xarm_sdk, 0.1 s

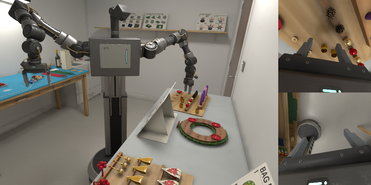R 344 -452 314, 0 0 -100, 0 -100 0, 110. L -58 671 92, 0 0 -100, 100 5 0, 69. Base. Camera 1397 -43 645, -92 16 -35, 16 99 3
right.set_servo_cartesian([344.3, -452.2, 314.5, -179.9, 0.0, 0.0])
right.set_gripper_position(850)
left.set_servo_cartesian([-58.2, 671.2, 92.5, 179.8, -0.1, 93.0])
left.set_gripper_position(537)
base.move(0.0, 0.0, 0.0)

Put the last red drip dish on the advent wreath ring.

right.set_servo_cartesian([344.3, -451.9, 314.2, -180.0, 0.0, 0.0])
left.set_servo_cartesian([-118.3, 672.1, 92.4, 179.8, -0.1, 97.5])
base.move(0.2, 0.0, 0.0)
